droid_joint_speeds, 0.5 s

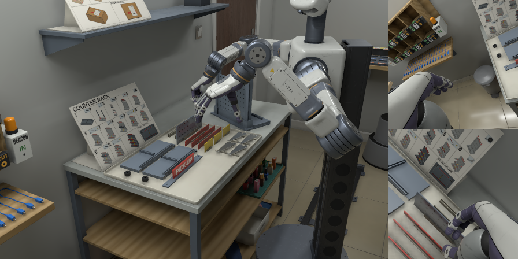R joints 86 46 -92 115 60 -76 81, 527 -140 179, -15 12 -98, 98 -11 -17, 14, tips 15 32 124, 24 61 126, 7 62 125, -10 40 66, -21 39 59. L joints -35 74 79 111 87 -97 5, 363 533 383, 0 0 -100, -100 0 0, 96, tips 15 12 123, 21 -106 124, 4 -106 125, -13 -107 122, -28 -104 102. Torso joints 719. Base. Camera 252 1544 791, 17 -90 -40, -98 -17 -2

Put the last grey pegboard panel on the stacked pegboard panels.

[0.25, -0.34, -0.60, -0.29, -0.27, 0.06, 0.59, 0.85, 0.000, 0.000, 0.000, 0.000, 0.000, 0.000, 0.000, 0.000, 0.000, 0.000, 0.000, 0.000, 0.000, 0.000, 0.000, 0.00, 0.00, 0.00, 0.00, 0.00, 0.00, 0.00, 0.00, 0.000, 0.000, 0.000, 0.000, 0.000, 0.000, 0.000, 0.000, 0.000, 0.000, 0.000, 0.000, 0.000, 0.000, 0.000, 0.001, 0.000, 0.000, 0.000]
